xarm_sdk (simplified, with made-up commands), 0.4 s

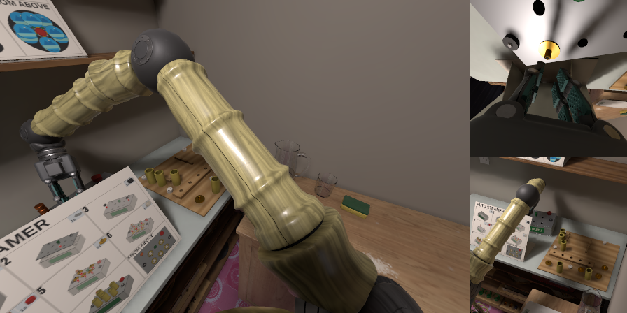R 705 129 153, -56 1 -83, 0 -100 -1, 26. Base. Camera 121 -52 572, 66 -50 -56, -60 -80 0
arm.set_servo_cartesian([705.1, 128.6, 153.3, -179.6, 34.1, 0.1])
arm.set_gripper_position(197)
base.move(0.0, 0.0, 0.0)

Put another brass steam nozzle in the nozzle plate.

arm.set_servo_cartesian([718.0, 39.1, 154.0, -179.6, 27.2, 0.0])
